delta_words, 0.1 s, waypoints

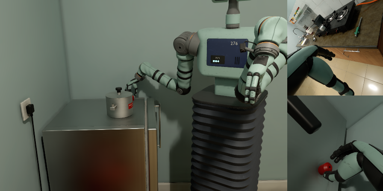R -94 456 1653, 0 100 0, -97 0 24, 32, tips 13 17 105, 20 61 106, 5 61 105. L 304 205 689, 0 100 0, 58 0 82, 81, tips 13 10 103, 18 -89 104, 3 -90 105. Base. Camera 1349, -1 27 96, 100 3 0

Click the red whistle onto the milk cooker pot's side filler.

R down 15 near 1 tipaway 0 close 9t500505500i500494500m500495500 L right 0 tipaway 0 B500500500
